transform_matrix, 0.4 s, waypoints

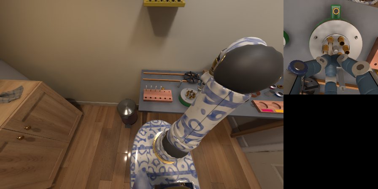R 375 -268 162, 1 -1 -100, 41 91 0, 0, tips 0 -6 147, 5 3 147, -5 3 147. Base. Camera 10 148 672, 56 -3 -83, -5 -100 0
matrix: -0.914 0.405 0.007 0.375 0.405 0.914 -0.005 -0.268 -0.008 -0.002 -1.000 0.162; gripper: 0.000; thumb: 0.000 -0.006 0.147; index: 0.005 0.003 0.147; middle: -0.005 0.003 0.147
base: 0.000 0.000 0.000

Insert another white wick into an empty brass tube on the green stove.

matrix: -0.914 0.405 0.004 0.375 0.405 0.914 -0.002 -0.268 -0.004 0.000 -1.000 0.140; thumb: 0.000 0.000 0.144; index: -0.003 -0.002 0.143; middle: 0.003 -0.002 0.142
